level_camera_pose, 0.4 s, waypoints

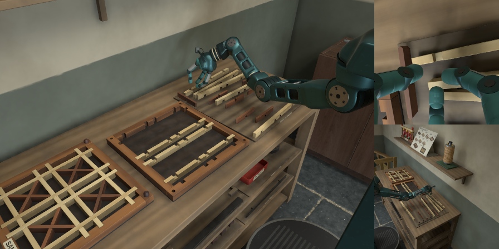R 40 668 1221, -40 91 8, 92 39 7, 23, tips 0 -27 152, 14 8 152, -14 8 153. Base. Camera 745, 0 60 80, 100 0 0
R510667555460591508592539507023t500500500i500500500m500500500 B500500500

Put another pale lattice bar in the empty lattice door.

R520666570478595524590529467023t500499500
